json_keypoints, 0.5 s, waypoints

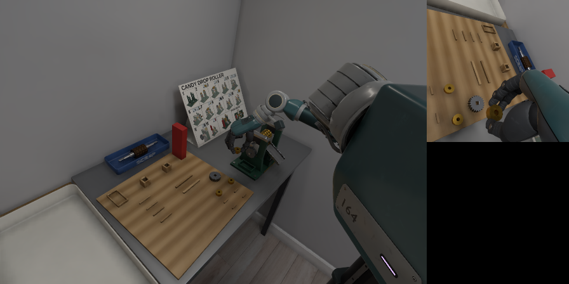R 110 -497 173, 0 -1 -100, 100 -6 0, 17, tips 15 30 124, 24 62 126, 6 63 126, -10 40 57, -21 40 52. Base. Camera 351 146 703, -18 -78 -60, -98 14 11
{"arm": {"points": [109.6, -496.1, 292.5, 91.1, -495.7, 172.5, 128.4, -498.0, 172.6], "thumb": [15.0, 30.5, 124.3], "index": [24.3, 62.2, 125.6], "middle": [6.3, 63.4, 125.7], "ring": [-9.9, 40.5, 57.1], "little": [-21.3, 40.3, 51.8]}, "base": [0.0, 0.0, 0.000]}

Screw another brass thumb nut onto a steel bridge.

{"arm": {"points": [47.7, -579.7, 353.2, 37.2, -583.5, 233.2, 58.4, -575.5, 233.2], "thumb": [16.0, 44.7, 120.1], "index": [22.9, 55.3, 123.5], "middle": [6.0, 55.4, 122.7], "ring": [-10.3, 41.8, 56.1], "little": [-21.0, 40.7, 51.0]}}
